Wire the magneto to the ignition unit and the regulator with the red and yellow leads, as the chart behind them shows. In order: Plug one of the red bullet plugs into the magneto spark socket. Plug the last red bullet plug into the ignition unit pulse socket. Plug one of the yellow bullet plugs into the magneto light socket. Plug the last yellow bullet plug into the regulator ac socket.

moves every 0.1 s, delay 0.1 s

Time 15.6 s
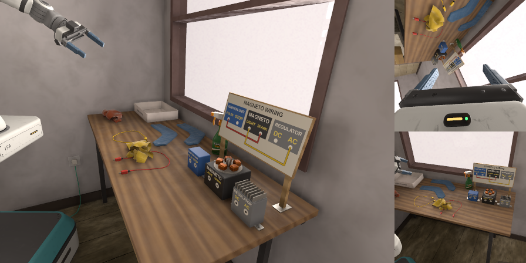C520 R396507492583556496528465590110e280447436

hold
B503500497
B511500490
B522500478
R503501499 B532499464
B540499452
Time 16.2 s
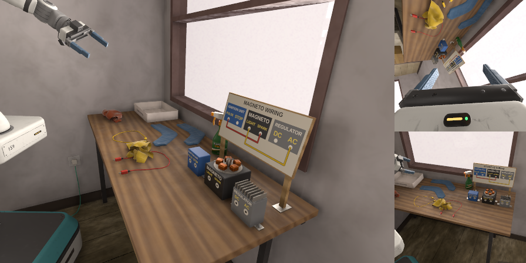C520 R402507490583556494530465589110e285447436

B547498440
B552497432
R501501499 B554497428
B553497426
R500500499 B549496428
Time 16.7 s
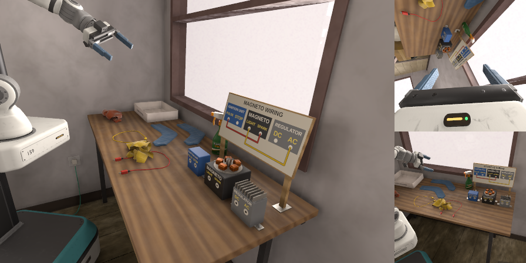C520 R432507471581556482542465584110e307447435

B543495433
B535495443
B525494459
R499499501 B513494476
hold
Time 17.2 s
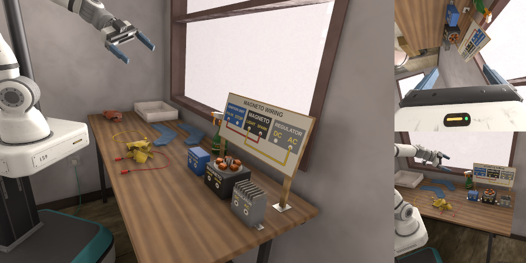C520 R453507448577556469556465576110e325447434

R498499502
hold
hold
hold
hold
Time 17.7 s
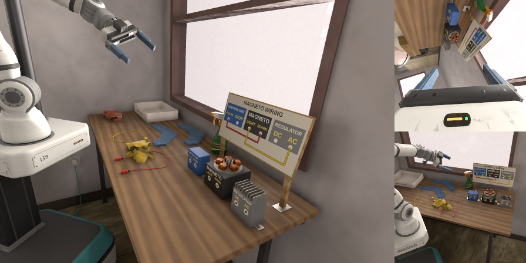C520 R453507448577556469556465575110e326447433

B500500500
R500502500501501500500
R500504500503503500500
R501507499506505499500
R502510499509506499500
R502513499511508499500
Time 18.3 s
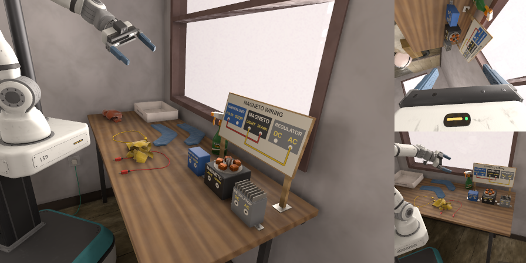C520 R454508448576557468558462572110e327446434

R502516498513511499500
R502519498515513498500
R501521498516515498500
R500523498518517497500
R501526497520520497500
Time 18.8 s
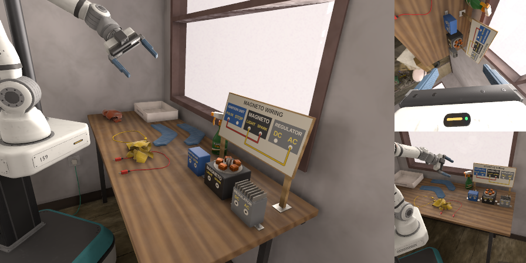C520 R454517447571563468569446547110e332445436

R500528496521522497500
R499530495522523497500
R498531495523525497500
R497532495523528496500
R497533495523530496500
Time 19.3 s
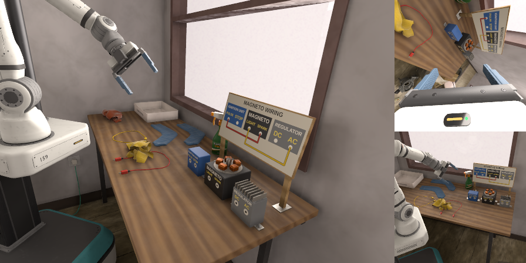C520 R454532445562572468574433494110e341444440

R495534494523531496500
R493533493523532496500
R492533494522534496500
R492533494520535496500
R491533494519536496500
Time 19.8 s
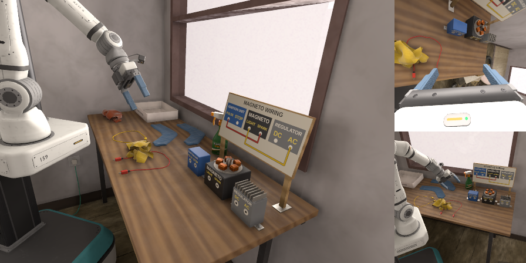C520 R452548443550580468553442438110e352444443

R490532494519536495500
R489531494518536495500
R488529494516535496500
R488527494514534497500
R488526494513534497500
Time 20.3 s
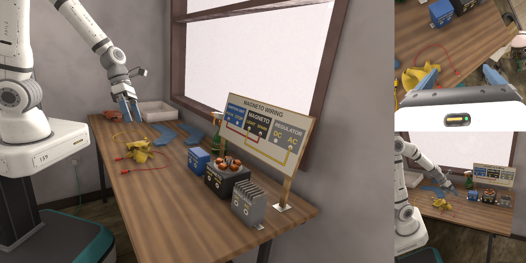C520 R447566439535588469490471405110e364446445

R488524495511532496500
R488522496510530497500
R488520496509528497500
R490518496507526498500
R490516497506523498500
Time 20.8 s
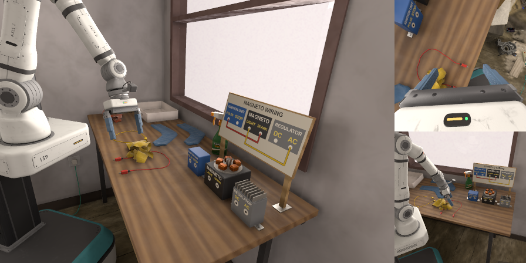C520 R441578436523593471439491422110e374448446

R491513498505521498500
R492511498504518498500
R495509498503514499500
R496507498502510499500
R497504499502507500500
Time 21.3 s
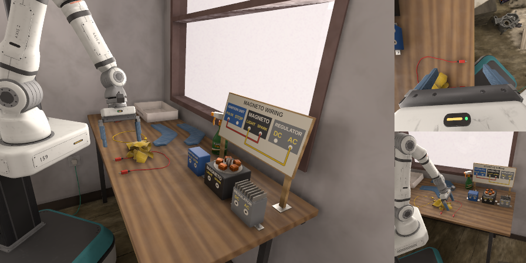C520 R436585435516595472415499447110e380450446

R498502500501504500500
hold
hold
hold
R502504500500501500500
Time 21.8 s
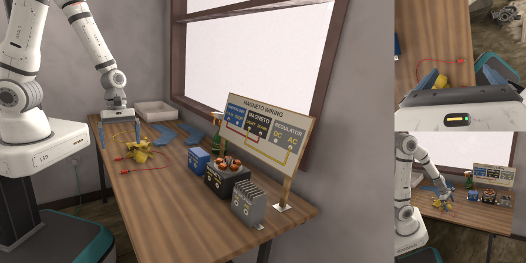C520 R436586435514595473412500453110e381450446

R503508499500504500500
R504509499500509500500
R503507499500513500489
R502506499500517500500
R502507499500519500476
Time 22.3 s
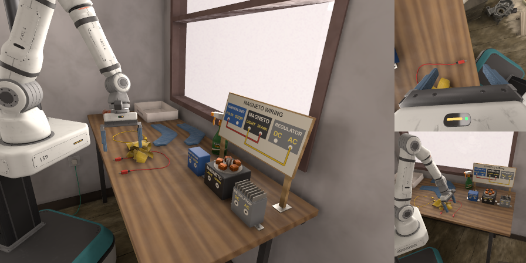C520 R437590434510595471406500467110e386452447

R502506499500520500500
R501506499500520500476
R501505500500520500500
R501506500500520500480
R501505500500520500500
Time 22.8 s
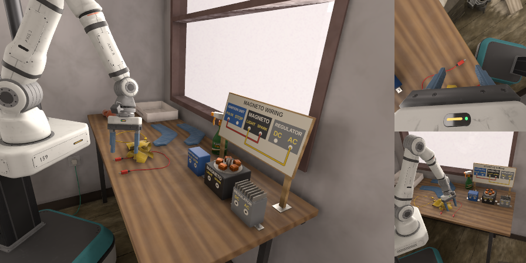C520 R438593434499595469400500502068e393455447

R501506499500520500482
R501505499500520500500
R502506500500520500486
R502506500500520500500
R502506500500519500500
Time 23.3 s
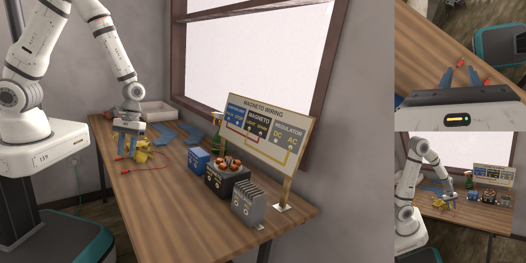C520 R439596434488595471407500537036e399459447

R502506500500516500500
R502505500500513499500
R502505500500508500500
R502504500500505500500
R502504500
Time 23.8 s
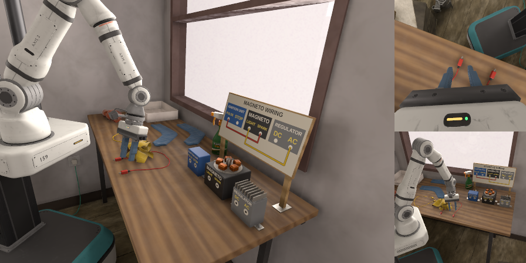C520 R440599434482595475418500558036e404462446

R501503500
hold
hold
R500500500
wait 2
R499504499
R498508498500499500500
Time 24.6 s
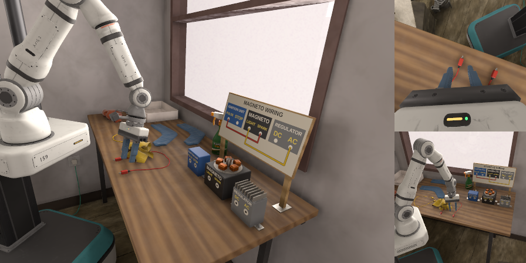C520 R440600434482595475419500559036e406463446

R496515496500498500500
R495518495500498500500
R495519495
R496516496
R497512498
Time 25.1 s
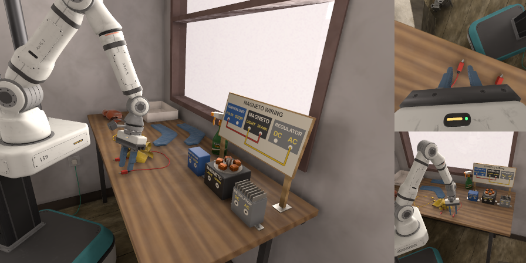C520 R438608432483595475418500557036e411467445

R498507499
R499503499
hold
hold
R500500500500500500464
hold
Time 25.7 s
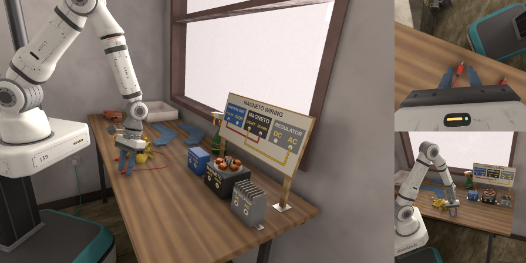C520 R438611431483595475418500557036e413469445

hold
hold
hold
hold
hold
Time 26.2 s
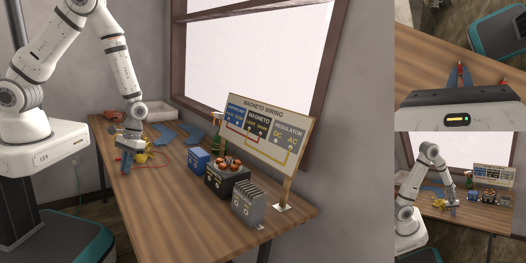C520 R438611431483595475418500557011e413469445

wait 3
R502493498
R506486496500499500500
R514482491500496500500
R522483486500492500500
R524487484500487500500
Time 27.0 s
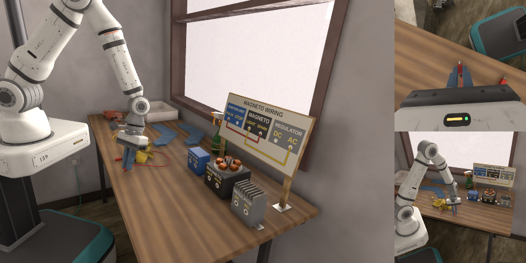C520 R441605429483595474416500554011e411467444

R522491485499483500500
R520494487499480500500
R519495488500480500500
R517496490500480500500
R516497490500480500500
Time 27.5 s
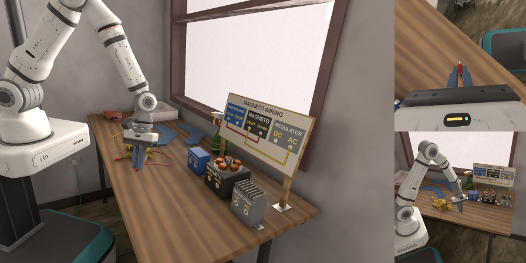C520 R453601422492595470403500525011e410466441

R516497491500480499500
R515497491500480499500
R515497492500480500500
R515498492500480500500
R515499492500480500500
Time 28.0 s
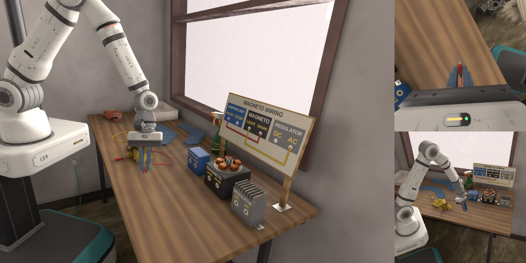C520 R461600417503595469401500489011e410466439

R513499492500480500500
R513498493500480499500
R514498493500480499500
R514498493500480500500
R513499493500480500500
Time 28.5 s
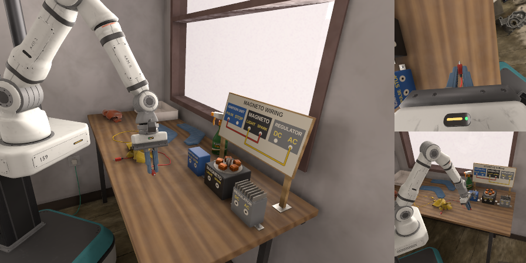C520 R468599414514595472411500454011e409466436

R513499493500480500500
R513499493500480499500
R513499494500480500500
R513499494500480500500
R513499494500480500500
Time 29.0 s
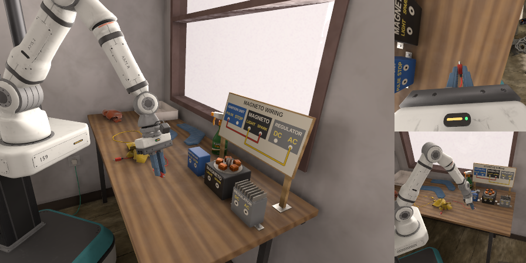C520 R475599410523595479433500426011e410466432

R513500494500480500500
R513499494500480500500
R514499494500479499500
R513500494500479499500
R513500493499479500500
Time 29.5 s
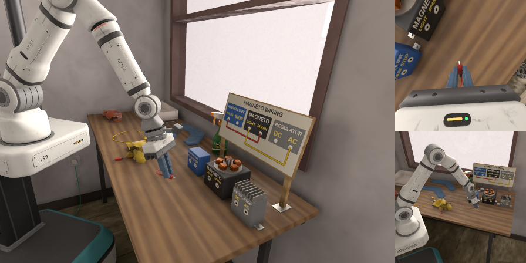C520 R482599407529595489463501407011e411468427

R513500494499480500500
R514500494500480500500
R514500494500479500500
R515500493500479500500
R515500493500479500500
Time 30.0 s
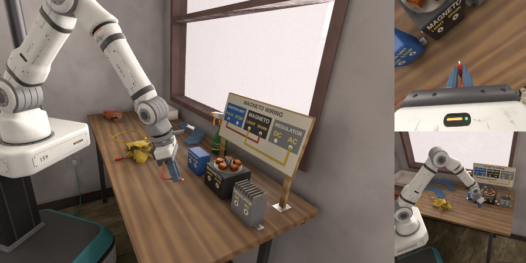C520 R489599404531595500499500400011e414472423

R515501493500480500500
R517501493500480500500
R518501493500480500500
R520502492500480500500
R522503491500481499500
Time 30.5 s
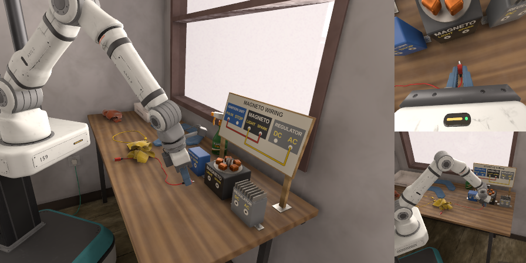C520 R498600401528595511534501406011e418478417

R525504490500487499500
R526504491500493500500
R521504495
R514504498
R508503500
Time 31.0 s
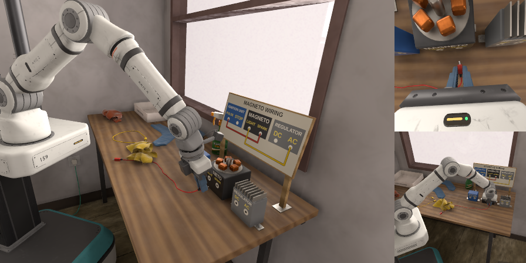C520 R509602397526595516549501413011e425488413

R504502501
R502501501
hold
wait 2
R502499502
R505499504500499500500
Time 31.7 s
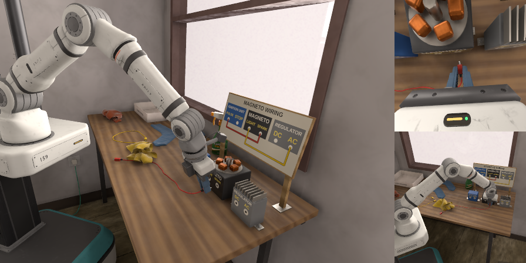C520 R511603397526595516549501413011e427490414

R508499506
R509500507
R509500507
R509500506
R509500505
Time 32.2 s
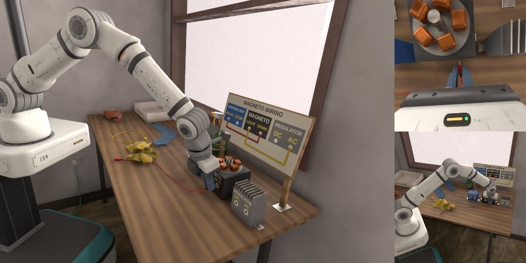C520 R515603400526595516550501413011e429492415

R510499505
R512500508
R510500507
R509500507
hold
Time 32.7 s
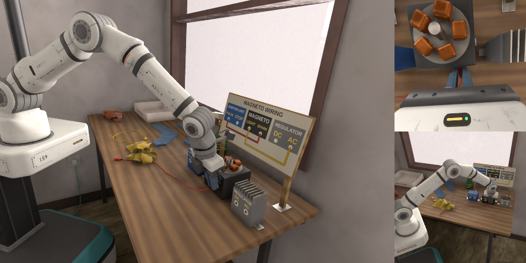C520 R518602401525596515549501413011e430494416

hold
R510500507
hold
R505500504
R499500501
R498500500
hold
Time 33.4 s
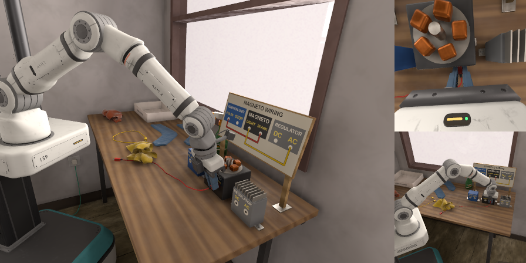C520 R518602401526595515550501413011e430494416

hold
R500499500500500500500
hold
hold
hold
R500499500500500500519
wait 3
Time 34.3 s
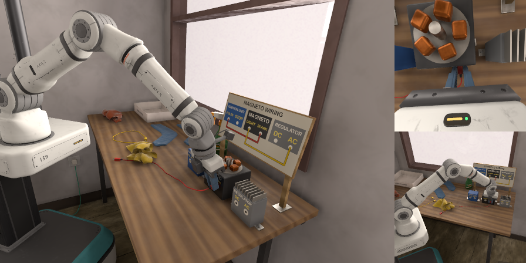C520 R518602401526595516550501413019e430493416

R499500500
hold
R499497500
R497491500
R493482500
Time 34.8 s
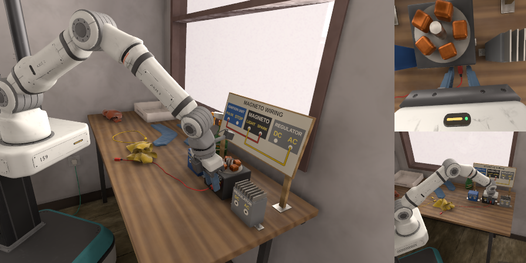C520 R517602401526595516550501413030e430493416

R488470502
R483462506500497500500
R475461511500491500500
R471466515500486500500
R470473517500482501500
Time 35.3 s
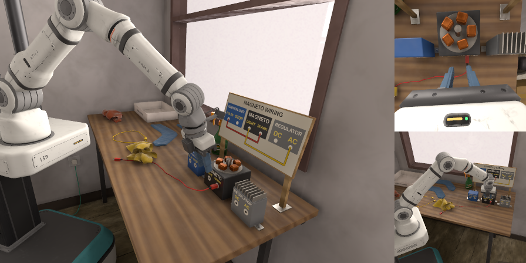C520 R508586404526595518556500417030e421481418

R471479517500481501500
R472484517500480501500
R474487516500480500500
R475490516500480500500
R476492515500481501503
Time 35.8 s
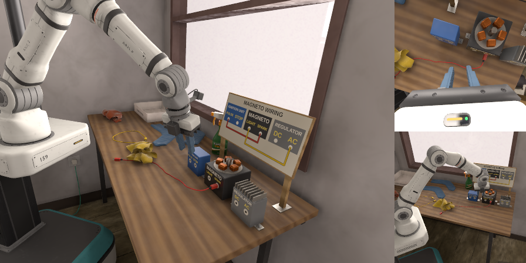C520 R494576413518595525581500441030e411469422

R476493515499481501500
R476494515499480500500
R477495515500480500500
R478496514500481500500
R478498514500481501500
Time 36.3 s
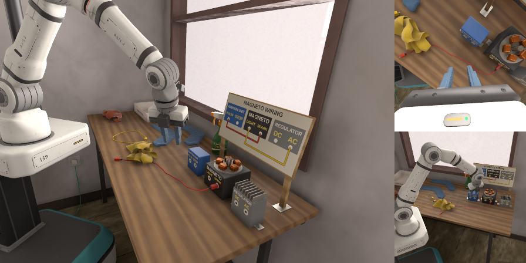C520 R481573420508596528596500473033e405464425

R477498514500480501500
R478498514500480500500
R478499514500481500500
R478500514500481500500
R478501513500481500500
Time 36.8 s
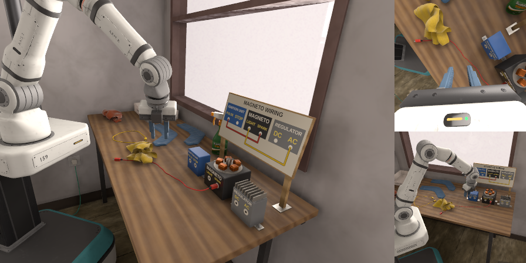C520 R470572427498596529600500507033e400460428

R478501513500480500500
R478501514499480500503
R478503514499481500500
R478504513500481500500
R477504513500480500500
